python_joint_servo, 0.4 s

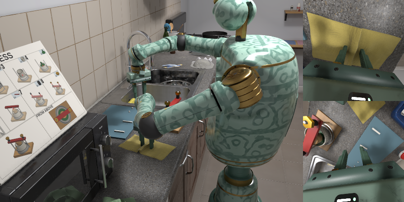R joints 95 39 -93 95 125 -107 -38, 484 -188 185, 0 0 -100, 78 63 0, 38. L joints 68 11 -90 86 97 -102 -1, 413 -2 13, 0 0 -100, -94 34 0, 38. Torso joints 429. Base. Camera 128 1126 726, 20 -90 -39, -98 -21 -4
right.servo_j([1.662, 0.673, -1.624, 1.665, 2.190, -1.862, -0.667])
right.gripper.move(0.038)
left.servo_j([1.186, 0.184, -1.563, 1.508, 1.688, -1.773, -0.019])
left.gripper.move(0.038)
torso.move(0.429)
base.move(0.000, 0.000, 0.000)

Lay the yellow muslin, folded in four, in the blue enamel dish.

right.servo_j([1.662, 0.672, -1.624, 1.661, 2.191, -1.862, -0.668])
left.servo_j([1.181, 0.181, -1.567, 1.500, 1.682, -1.772, -0.022])
left.gripper.move(0.030)
